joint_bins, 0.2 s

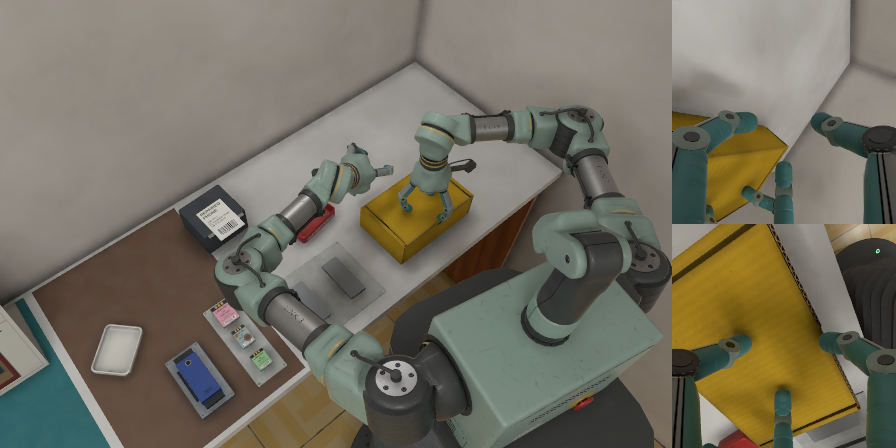R joints 81 33 -86 103 -132 113 79, 477 -148 95, -6 -1 -100, -69 73 3, 70, tips 0 -42 146, 39 22 146, -37 20 146. L joints 74 23 -84 90 -128 45 55, 615 -71 124, 42 -66 -62, 87 9 48, 58, tips 0 37 147, 32 -18 146, -32 -19 146. Torso joints 408. Base. Camera -135 411 1195, 50 -26 -83, -45 -89 0

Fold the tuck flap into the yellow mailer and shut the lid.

132 129 129 130 131 132 127 147 128 123 128 131 129 128 124 131 128 118 156 131 146 120 103 112 104 128 128 128 128 128 128 128 128 128 128 128 128 128
